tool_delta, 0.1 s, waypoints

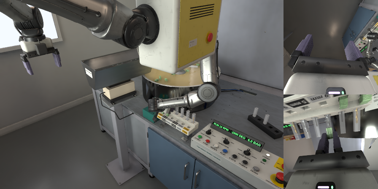R 157 670 1014, 67 50 55, -63 0 77, 16. L -390 224 668, 0 100 0, 72 0 69, 94. Base. Camera 858, -3 48 88, 100 6 0

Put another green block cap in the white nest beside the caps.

R536495521497492498495 L500500500500500500500 B500500500
